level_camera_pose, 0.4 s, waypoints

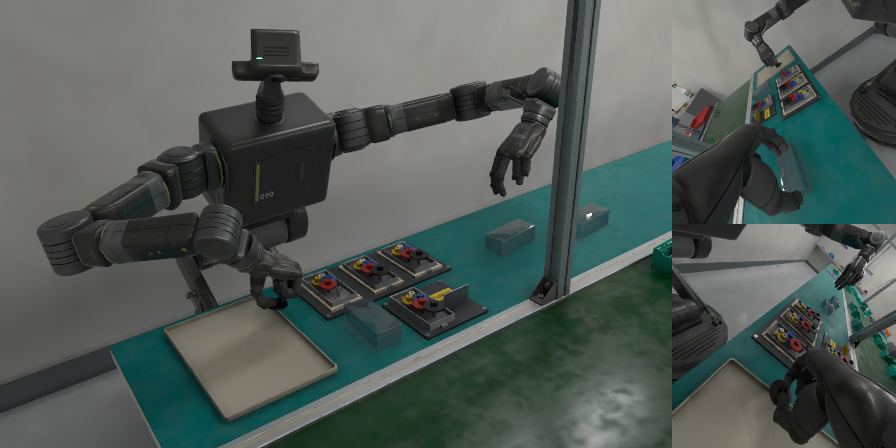R -148 628 984, -1 100 0, 79 0 61, 0, tips 17 35 106, 19 56 108, 7 44 64, -10 41 57, -21 41 52. L 349 540 1285, 0 100 0, 74 0 67, 59, tips 15 -10 125, 24 -84 125, 6 -84 125, -10 -40 66, -21 -39 60. Base. Camera 661, -3 43 90, 100 7 0
R463657496499600500579500561000t500500500i500500500m500500500r500500500l500500500 L587635571500600500574500567059t500500500i500500500m500500500r500500500l500500500 B500500500

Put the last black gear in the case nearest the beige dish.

R484652506500600500579500561000t500505498i500495497m500501499r499501499 L587635571500600500574500567060i500501500
